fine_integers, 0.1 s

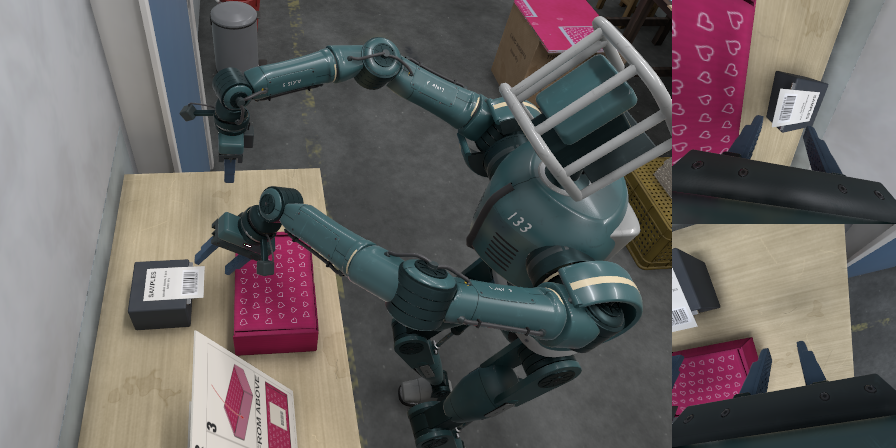R 633 -222 176, 10 0 -99, 1 -100 0, 36. L 661 -8 137, 61 -2 -79, 79 1 61, 57. Base. Camera 566 632 1014, -13 -63 -76, -99 12 7
63299,-22216,17622,31371,226,1601,3618,66090,-793,13671,18268,18421,6050,5700,0,0,0

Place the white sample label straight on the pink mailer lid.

63298,-22195,17604,31373,226,1596,3618,66696,-850,13071,18268,18417,6044,5700,8,4,0
